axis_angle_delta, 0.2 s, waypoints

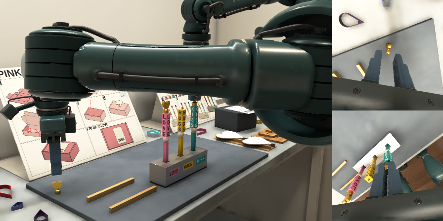R 422 -45 206, 1 0 -100, -47 -88 0, 5. L 556 272 76, 1 -1 -100, 83 -56 1, 21. Base. Camera -101 686 370, 63 -75 -22, -76 -65 1

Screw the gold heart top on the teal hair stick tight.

right position: -0.1 0.0 0.0; rotation: 0.00 0.03 -1.00 22.0; gripper: 0.0
left position: 0.0 0.0 0.0
base: 0.0 0.0 0.0
